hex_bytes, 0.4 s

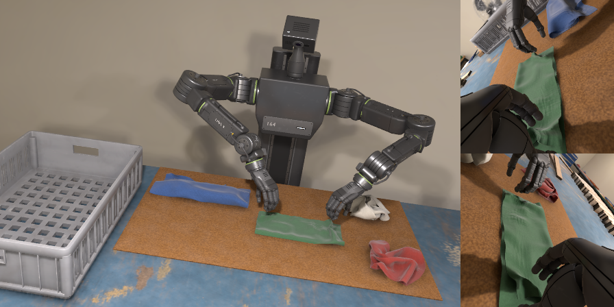R 192 759 1304, -1 100 0, 71 0 -70, 40, tips 13 12 104, 18 65 105, 3 66 105, -10 66 103, -24 68 91. L 425 759 1283, -1 100 0, 96 0 30, 41, tips 13 -13 105, 18 -65 105, 4 -66 105, -10 -66 102, -23 -68 92. Base. Camera 807, 4 41 91, 99 -10 0

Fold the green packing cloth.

7F97CC7368008008007EF80080080080080080080080080080080080080080080080482F73F8008008007F1800800800800800800800800800800800800800800800800800800
